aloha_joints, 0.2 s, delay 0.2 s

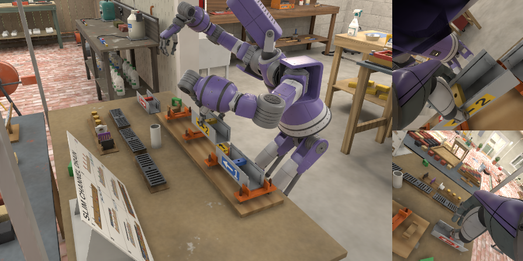R joints 148 72 -82 105 93 -88 24, 483 -317 316, 0 0 -100, 98 18 0, 14, tips 15 32 124, 24 62 125, 7 61 125, -10 40 66. L joints 116 48 -76 94 129 -109 -118, 423 174 155, 5 -25 -97, 99 17 0, 61, tips 14 -8 124, 23 -83 125, 6 -83 125, -10 -43 56. Torso joints 393. Base. Camera 787 1261 728, -24 -85 -47, -96 27 0
[2.028, 0.843, -1.326, 1.646, 2.250, -1.908, -2.064, 0.63, 0.014, -0.008, 0.124, 0.023, -0.083, 0.125, 0.006, -0.083, 0.125, -0.010, -0.043, 0.056, 2.578, 1.264, -1.435, 1.839, 1.622, -1.529, 0.425, 0.15, 0.015, 0.032, 0.124, 0.024, 0.062, 0.125, 0.007, 0.061, 0.125, -0.010, 0.040, 0.066, 0.393, 0.000, 0.000, 0.000]

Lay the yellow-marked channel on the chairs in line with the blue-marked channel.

[1.967, 0.851, -1.334, 1.657, 2.196, -1.871, -2.102, 0.48, 0.014, -0.029, 0.123, 0.023, -0.072, 0.124, 0.006, -0.072, 0.123, -0.010, -0.042, 0.056, 2.578, 1.265, -1.435, 1.840, 1.622, -1.529, 0.425, 0.15, 0.015, 0.033, 0.124, 0.024, 0.062, 0.125, 0.007, 0.061, 0.125, -0.010, 0.040, 0.065, 0.393, 0.000, 0.000, 0.000]
